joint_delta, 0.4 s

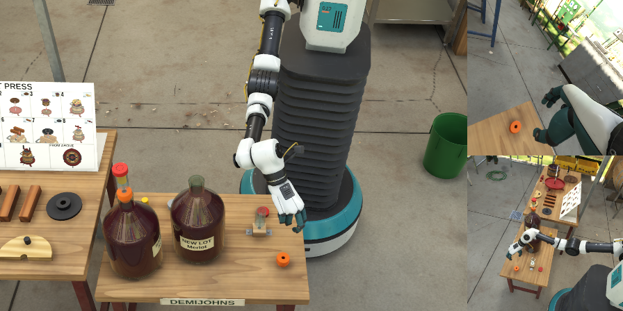R joints 55 0 40 -152 66 129, 673 -46 235, 0 0 -100, 70 71 0, 52, tips 15 14 124, 24 81 125, 6 80 125, -10 40 67, -21 39 60. Torso joints 300. Base. Camera 1652 -68 1483, -69 -11 -72, -17 98 2

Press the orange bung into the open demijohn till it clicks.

R494501560494530516501t500500500i500500500m500500500l500500500 T462
